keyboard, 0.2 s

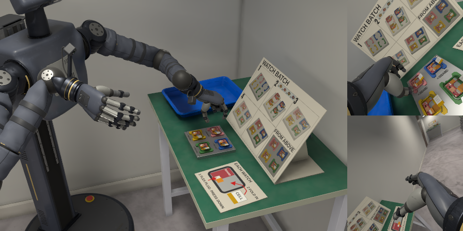R -135 540 897, 89 38 27, 31 -5 -95, 96, tips 15 -12 123, 21 106 124, 4 106 125, -13 107 122, -28 104 102. L 132 853 1288, 12 99 10, -99 13 -10, 32, tips 15 -14 124, 15 -79 125, 7 -44 69, -10 -41 61, -22 -40 55. Base. Camera 933, -2 54 84, 100 4 0

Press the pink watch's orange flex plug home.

L> a6 r8 w2 k4 e11 l7 middle 0 0 2 ring 0 0 1 little 1 1 2
